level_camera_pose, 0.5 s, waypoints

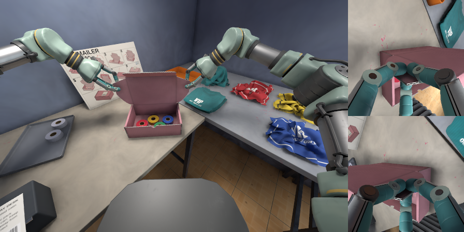R 66 260 516, -63 76 16, 63 62 -46, 3, tips 0 -9 147, 7 3 147, -10 6 147. L -263 260 489, 60 76 25, 56 -62 55, 4, tips 0 10 147, 7 -3 147, -10 -6 147. Base. Camera 1292, 0 67 74, 100 0 0
R517565379437576516563562454003t500500500i500500500m500500500 L434565372560576525556438555004t500500500i500500500m500500500 B500500500

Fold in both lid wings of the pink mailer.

R516565376438576516555557439000t500509495i489495493m513492492 L435565370560576525545442568000t500491495i489504493m514508492
